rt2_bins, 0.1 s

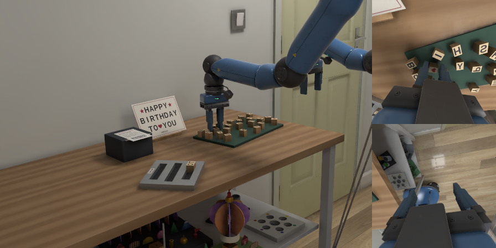R 549 -291 98, 0 0 -100, 0 -100 0, 94. L 604 234 41, 0 0 -100, -37 -93 0, 28. Base. Camera -537 1363 505, 73 -63 -27, -66 -75 -4

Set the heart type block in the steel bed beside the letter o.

0 128 128 128 128 128 128 0 128 128 127 128 127 128 178 128 128 128
